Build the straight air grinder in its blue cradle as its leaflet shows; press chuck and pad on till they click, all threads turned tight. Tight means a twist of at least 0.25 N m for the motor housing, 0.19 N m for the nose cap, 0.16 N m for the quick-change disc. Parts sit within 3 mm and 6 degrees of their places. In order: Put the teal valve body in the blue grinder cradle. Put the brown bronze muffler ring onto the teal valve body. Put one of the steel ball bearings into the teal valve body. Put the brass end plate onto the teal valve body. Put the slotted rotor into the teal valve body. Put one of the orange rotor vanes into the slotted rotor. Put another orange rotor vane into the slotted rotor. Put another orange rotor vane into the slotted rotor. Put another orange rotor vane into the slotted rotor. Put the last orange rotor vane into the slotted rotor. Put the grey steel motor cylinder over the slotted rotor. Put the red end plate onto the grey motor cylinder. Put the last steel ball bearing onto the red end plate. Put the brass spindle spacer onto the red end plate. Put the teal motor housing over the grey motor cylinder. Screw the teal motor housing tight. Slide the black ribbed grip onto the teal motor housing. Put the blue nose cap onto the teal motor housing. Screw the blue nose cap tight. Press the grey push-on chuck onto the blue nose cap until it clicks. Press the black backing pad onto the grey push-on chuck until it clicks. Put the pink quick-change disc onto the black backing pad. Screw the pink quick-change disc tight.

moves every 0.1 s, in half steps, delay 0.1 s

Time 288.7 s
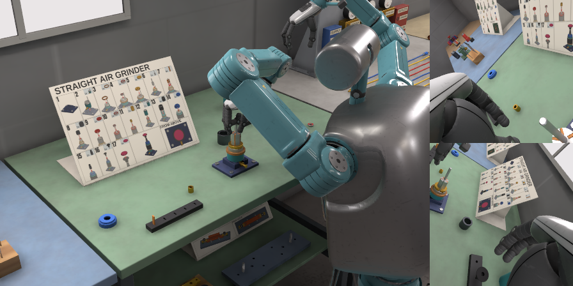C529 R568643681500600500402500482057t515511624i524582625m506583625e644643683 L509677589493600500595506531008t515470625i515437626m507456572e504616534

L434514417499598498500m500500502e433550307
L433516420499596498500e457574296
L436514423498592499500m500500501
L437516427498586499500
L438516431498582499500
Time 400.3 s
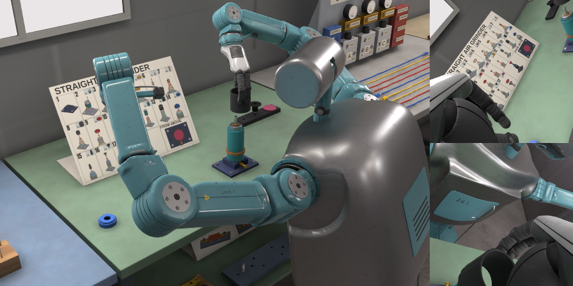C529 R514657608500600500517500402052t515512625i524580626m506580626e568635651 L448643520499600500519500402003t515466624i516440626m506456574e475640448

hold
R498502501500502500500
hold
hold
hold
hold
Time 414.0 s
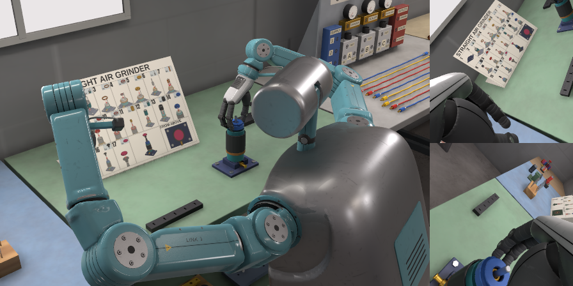C529 R513678608499600502415500447040t514518624i524573625m506573625e598657629 L433643486500600500519500402003t515466624i516440626m506456574e460640413

R502502499500606500500
R502502499500608500500
R499504498500608500500
R499504498499608502500e461472503
R500504500500608500500
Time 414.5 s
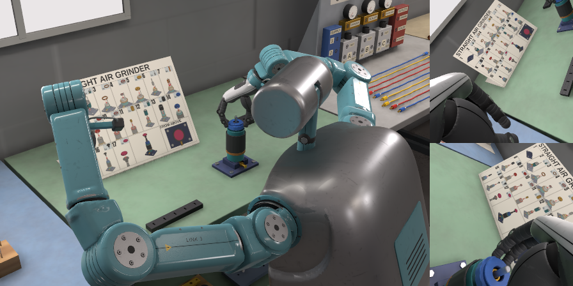C529 R513678608500600502408500539040t514518624i524573625m506573625e598653628 L433643486499600500519500402003t515466624i516440626m506456574e460640413

R500504500500608500500t504523495i498489497
R500504500500608500500e407448494
R500504500500608500500e416422477
R500504500499608498500t504525494i498488498m500487496e422404462
R502504499499608498500t504527494i498487498e431398449
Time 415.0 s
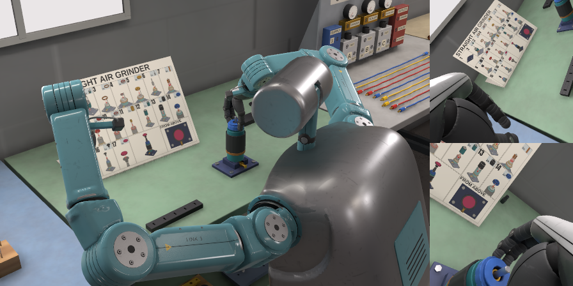C529 R513678608501600500479500598040t515518624i524573625m506573625e578637624 L433643486499600500519500402003t515466624i516440626m506456574e460640413

R502504499499608498500m500486496e436400438
R502504499499608498500i499486497e439416434
R502504499499608498500t502525494m500487496e441442442
R500504500500610500500e445466454
R500504500500610500500t501523494i498488497m500488496
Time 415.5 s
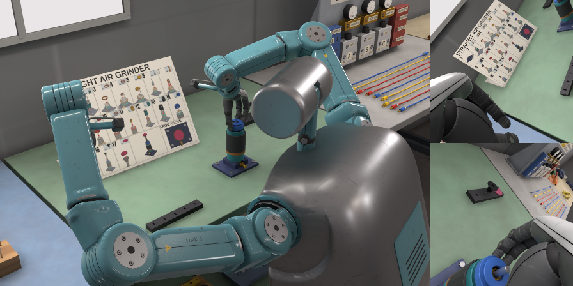C529 R513678608501600499569500573040t516518624i524573625m507573625e563619610 L433643486499600500519500402003t515466624i516440626m506456574e460640413

R500502500500584500500
R500502500499542498500t501523495
R500502500500514500500t502524495
Rt503526494
hold
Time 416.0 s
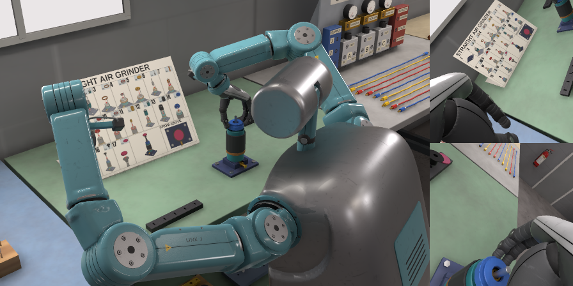C529 R513679608501600498591500541041t515517624i524573625m507573625e559619608 L433643486499600500519500402003t515466624i516440626m506456574e460640413

Rt502519496i499491498m500491497
Rt501507499i500497499m500497499
R499500498500498500500t500499500i500501500m500501500
R499500496502494499500t500499500i500501500m500501500
R497500497504482501500t500498500i500502500m500502500
R497500497502448501500t500498500i500502500m500502500e519488501
R499500498501412502500t500495500i499505500m500506500
R500500500500394500500t500497500i500505500m500507500
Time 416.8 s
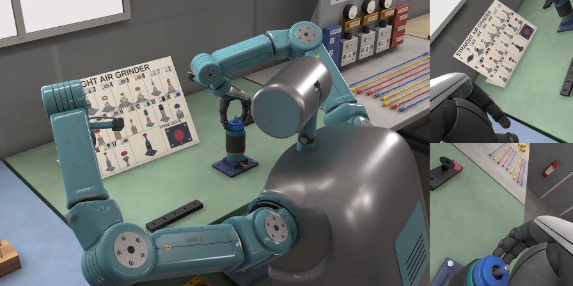C529 R513679607501600500577499563047t515514624i524577625m507576625e562618609 L433643486499600500519500402003t515466624i516440626m506456574e460640413

R500500500500390500500e566504525
R500500500498390501500m500501500
R500500500498390501500t500501500
R500500500500390500500e587556549
R499500498500390500500e589582553
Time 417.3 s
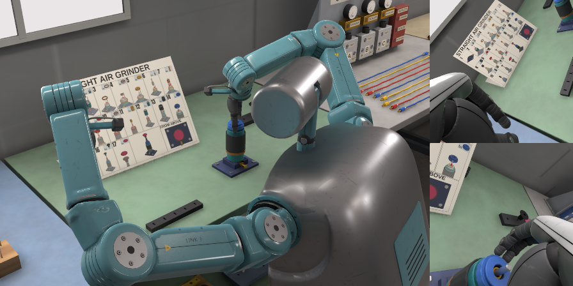C529 R513679607500600500489500599054t515512624i524581625m507581625e582624618 L433643486499600500519500402003t515466624i516440626m506456574e460640413

R500500500500390500500e589596547
R501502502500392500500
R502500501500392500500
R502500499498390501500
R500500500498390501500
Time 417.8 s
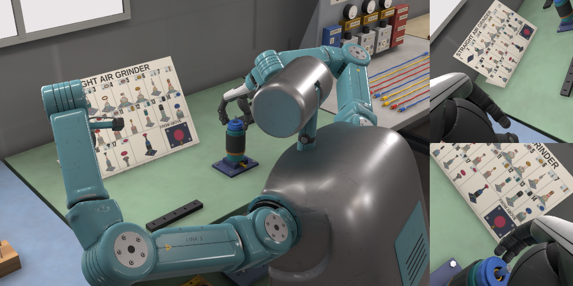C529 R513678607501600501411500545053t515513624i524581625m507581625e602645626 L433643486499600500519500402003t515466624i516440626m506456574e460640413

R499500502498390501500
R499500502498390501500
R498500501498390501500
R498500501500390500500e450494506
R498500501500390500500
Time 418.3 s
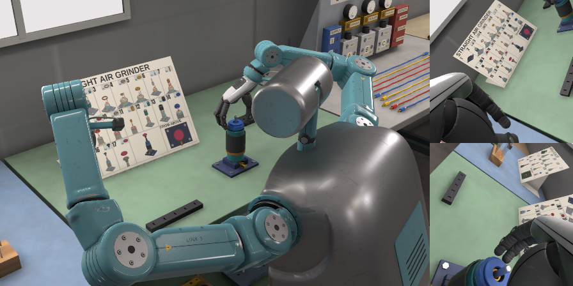C529 R513679607500600500413500450053t515513624i524581625m507581625e599649627 L433643486499600500519500402003t515466624i516440626m506456574e460640413

R500500500500390500500
R500502500500388500500
R500502500502388499500e401488496
R499502498502390499500e400480488
R500500500502394499500
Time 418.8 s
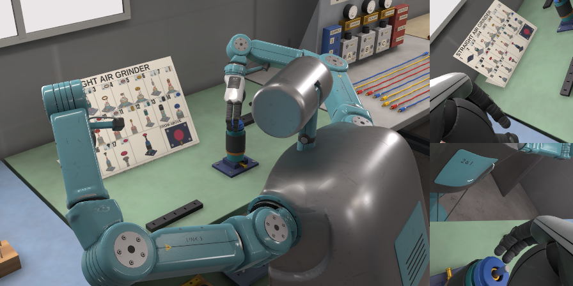C529 R513679608500600500495500400053t515513624i524581625m507581625e576647627 L433643486499600500519500402003t515466624i516440626m506456574e460640413

R500500500502398499500e416476477
R498502501504406499500e435438465 Le503498497
R499500498504414499500e452408451
R502498501504426499500e463406446
R503498503502454499500
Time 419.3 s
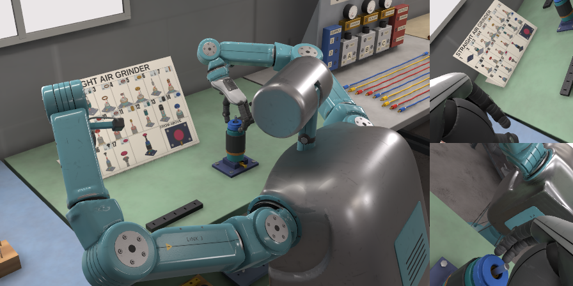C529 R513679607500600500572500431053t515513624i524581625m507581625e561631617 L433643486499600500519500402003t515466624i516440626m506456574e460640413

R501500502500482500500e492480486
hold
hold
hold
Rt500506500i500494500m500494500
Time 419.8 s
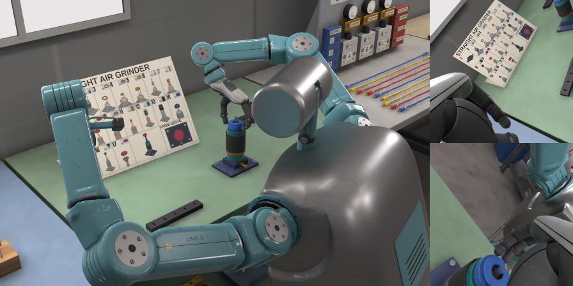C529 R513679607500600500581500441053t515513624i524581625m507581625e560629616 L433643486499600500519500402003t515466624i516440626m506456574e460640413

R500502500t500510500i500489500m500489500
R500502500500506500500t500508499i500497500m500497499
R500502500500520500500t501518497i499493499m499494498
R500502500500556500500t503529492i498488497m499489496
R500502500500590500500t504530491i498485497m499486496e555526532
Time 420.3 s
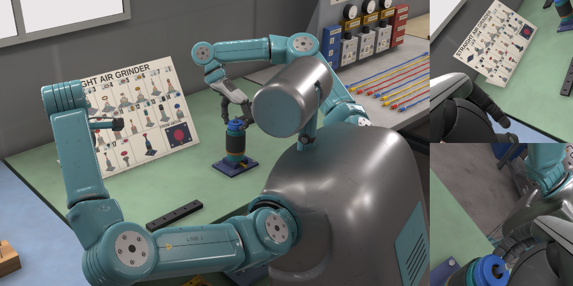C529 R513679608500600500574500433041t514520624i524576625m506575625e562630617 L433643486499600500519500402003t515466624i516440626m506456574e460640413

R502500499500606500500t504531491i498483497m500484496
R502500501500610500500i498482497e586538537
R502500499498610501500
R501502502499610502500t503530492i498485497m499487496e600536523
R500502500501610502500t503527493i499487497m499489497
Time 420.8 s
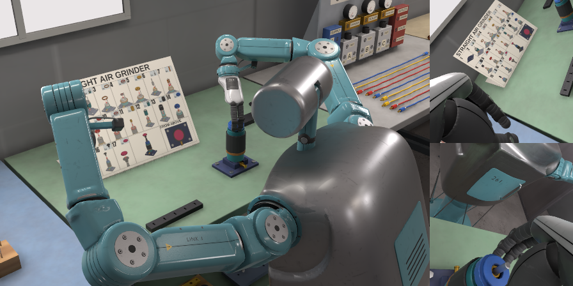C529 R513679608500600501488501401039t514520624i524574626m506573625e584638625 L433643486500600500519500402003t515466624i516440626m506456574e460640413

R502502499501610502500t503524494i499488497m500490497
R502502499499610502500t503522495i499489498m500491498e587532499
R501502498499608502500t504521495i498490498m500492497
R501500498499606502500
R501502498500602500500
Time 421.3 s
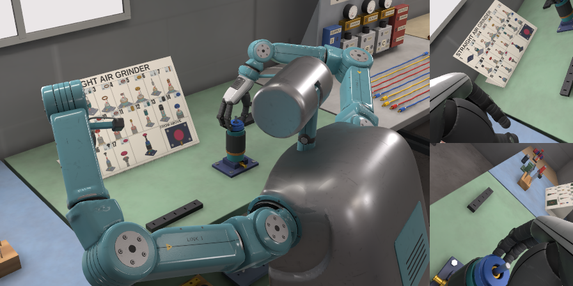C529 R513679608500600501411501455040t514520624i524574625m506574625e605644625 L433643486500600500519500402003t515466624i516440626m506456574e460640413

R501502498500602500500t504523495i499488498m500490498e515510500
R499502498501602502500t504526493i499487497m500489497e487504504
R499502498502606501500e464488506
R499502498502608499500
R498502499500610500500
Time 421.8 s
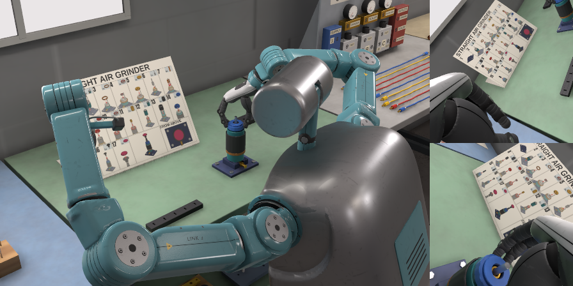C529 R513679608500600501411500546039t514520624i524575625m506574625e600642625 L434643486499600500519500402003t515466624i516440626m506456574e460640413

R499502498502612499500
R499502498502612499500e398434478
R500502500502610499500e401434467
R500502500501610498500
R499502498501610498500e408452456
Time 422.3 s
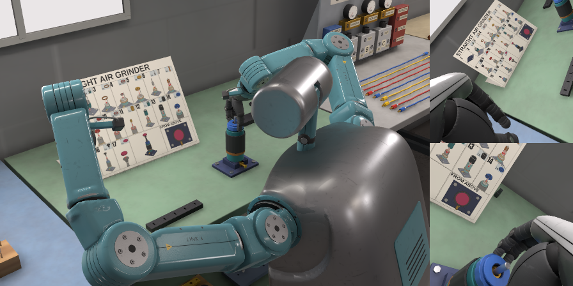C529 R513679608499600500490500599039t514520624i524575625m506574625e576627619 L433643486499600500519500402003t515466624i516440626m506456574e460640413

R498502499501610498500e419454451
R498502501501610498500e430456447
R498502501501612498500e441470455
R498500501502610499500e449480461
R498500501502578499500
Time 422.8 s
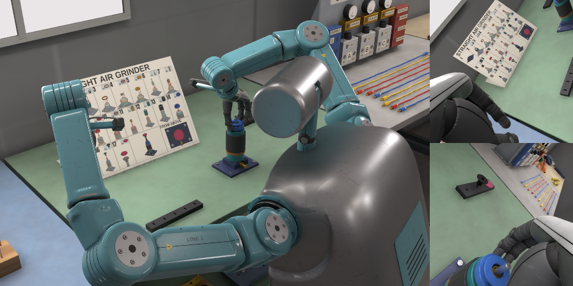C529 R513679607501600500578499563039t515520624i524575625m506574625e560618608 L433643486499600500519500402003t515466624i516440626m506456574e460640413

R500500500500536500500
hold
hold
hold
hold
hold
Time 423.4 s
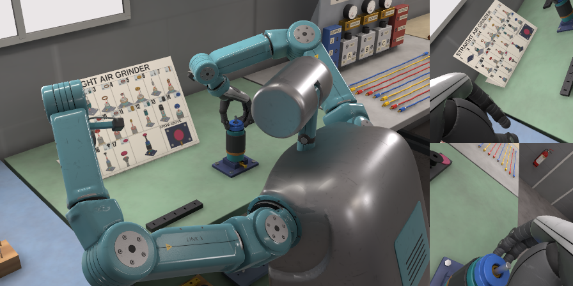C529 R513679607500600500591499541039t515520624i524575625m506574625e558618607 L433643486499600500519500402003t515466624i516440626m506456574e460640413

R501502502
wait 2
R501500502t503517497i499491499m500493499
R501498502t501504500i500498500m500498500
R501498502500494500500t500499500i500501500m500501500
R501498504500482500500t500499500i500502500m500501500
R501498504500448500500t500499500i500502500m500502500
R501498502500412500500t500499500i500503500m500503500e540488509
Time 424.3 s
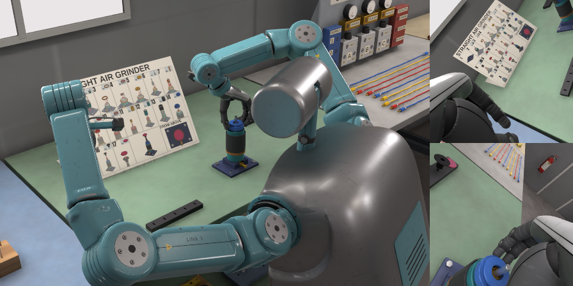C529 R513679608501600500583499556045t515517625i524577625m506576625e560617608 L433643486500600500519500402003t515466624i516440626m506456574e460640413

R499500498500394500500t500495500i500505500m500506500
R499500498500390500500i500503500
R500502500500390500500m500502500
R500500500500390500500t500499500e585542548
R501498498498390501500e587570556
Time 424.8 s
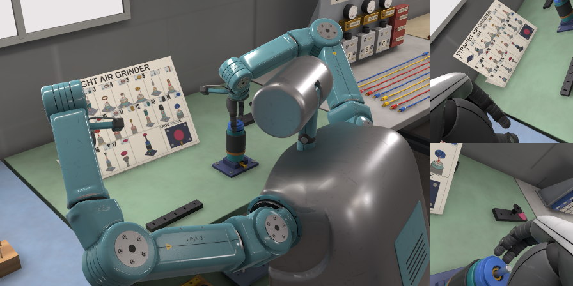C529 R513679608501600501499499600054t515512625i524581625m506581625e577621616 L433643486500600500519500402003t515466624i516440626m506456574e460640413

R500500500498390501500t500501500e589590555
R501500502500392500500
R502500499500392500500
R502500499500390500500
R500500500498390501500
